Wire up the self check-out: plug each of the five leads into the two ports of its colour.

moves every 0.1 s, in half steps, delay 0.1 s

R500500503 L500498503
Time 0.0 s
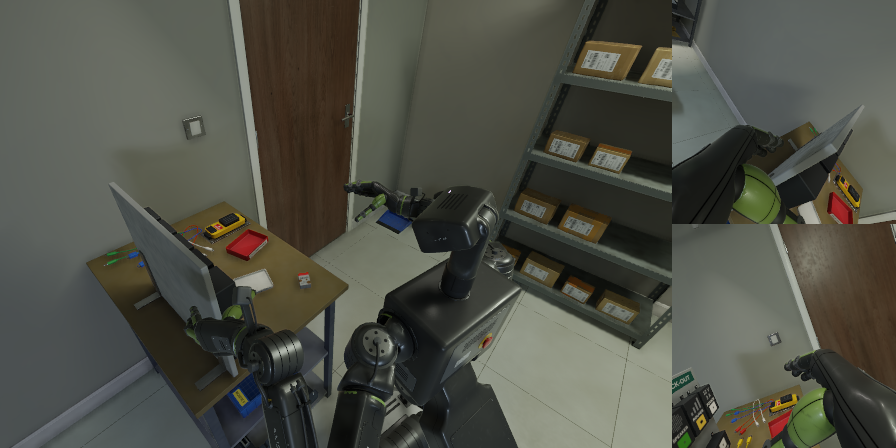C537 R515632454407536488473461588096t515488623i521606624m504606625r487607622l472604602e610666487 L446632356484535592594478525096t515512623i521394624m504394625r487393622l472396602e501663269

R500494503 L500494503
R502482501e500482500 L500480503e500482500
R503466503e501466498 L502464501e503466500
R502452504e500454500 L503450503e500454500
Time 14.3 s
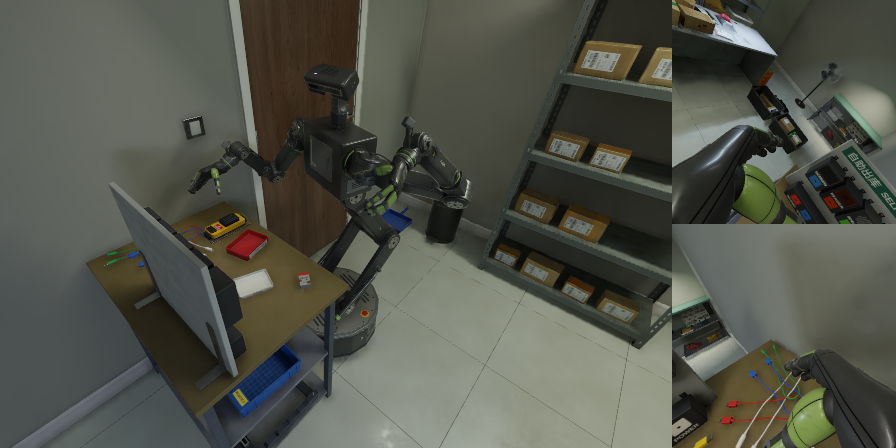C537 R371674534492563423401501511096t515488623i521606624m504606625r487607622l472604602e426696619 L519609433407535485476478595096t515512623i521394624m504394625r487393622l472396602e606640487

hold
hold
hold
hold
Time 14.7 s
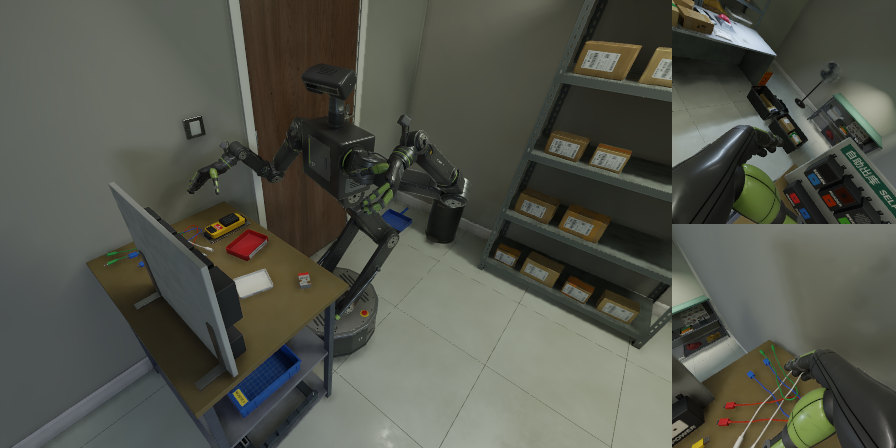C537 R369675535492563422401501511096t515488623i521606624m504606625r487607622l472604602e426696619 L517609434408535485476478595096t515512623i521394624m504394625r487393622l472396602e605640487

Lm500503500
Li498500500m500520498r500513502l500503502
Li496500500m500547483r501546492l502524507
Li495500500m502555459r502561468l506556494
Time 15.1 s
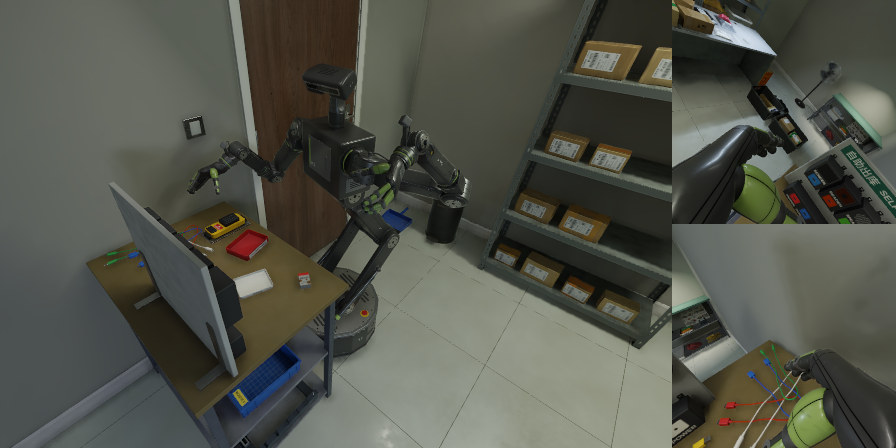C537 R370675534492563423401501511096t515488623i521606624m504606625r487607622l472604602e426696619 L517609434408535485476478595096t515512623i521394624m504400625r487396622l472396603e605640487

Lm502539454r502549450l507561465
Li498500500m502515468r502521458l504537454
Ll501509465
Lm500500496l500500488
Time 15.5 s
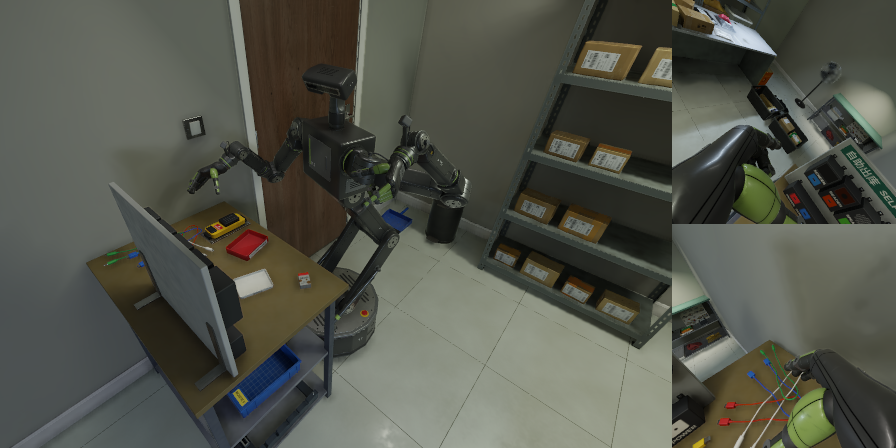C537 R370675534492563422401501511096t515488623i521606624m504606625r487607622l472604602e426696619 L517609434408535485476478595071t515512623i516396624m506456578r490460576l479462575e605640487

Lt500498501i500502501r500500494l501499495
L491498498498502499500t500488501i500511501m500500499
L479496494497504495500
L460494486493510489500t500487501i500513501
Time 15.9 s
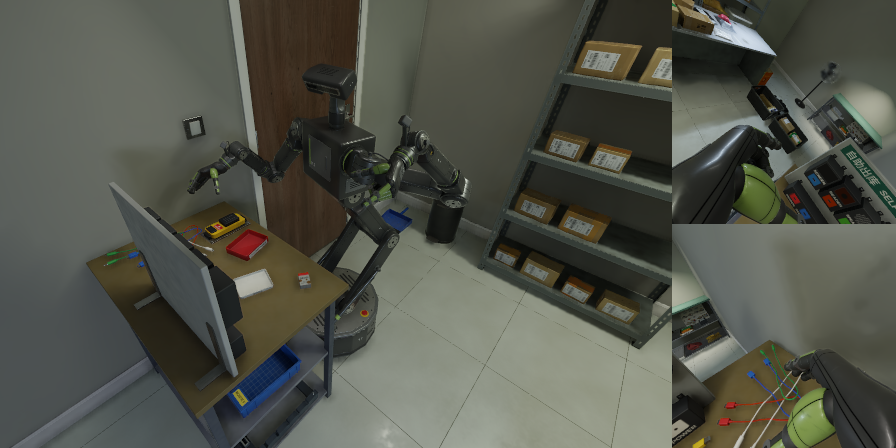C537 R370675534492563422401501511096t515488623i521606624m504606625r487607622l472604602e426696619 L517609434408535485477478595067t515510624i516399625m506456574r490460567l479461560e605640487

L441494478487516484500i500513500
L425494472484520482500t500494499i500513500
L412494469482524480500t500491500i500511500
L403498470481526479500t500490500i500512500e445472403
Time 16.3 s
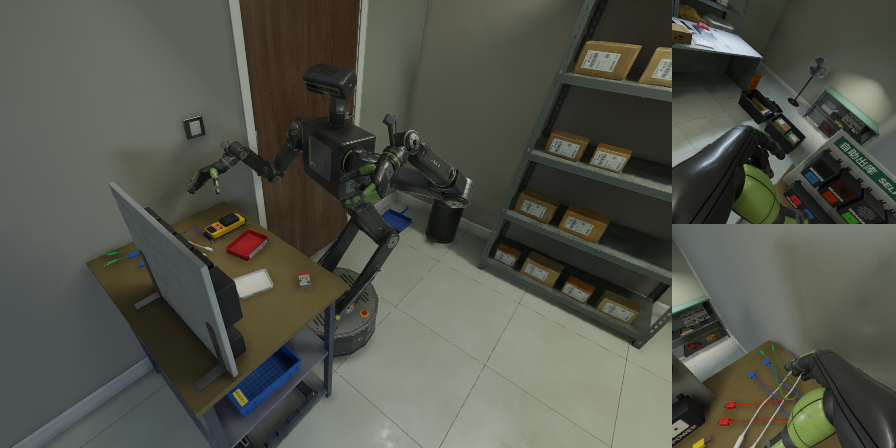C537 R370675534492563423401501511096t515488623i521606624m504606625r487607622l472604602e426696619 L506609429411544492485488598045t515496625i516417625m506456574r490460566l479461560e602633475

L402502472480526481500t500491500i500510500
L399506475478524482500t500492500i500505500
L397512478480524484500t500491500i500503500
L395520484481526485500t500501500i500502500
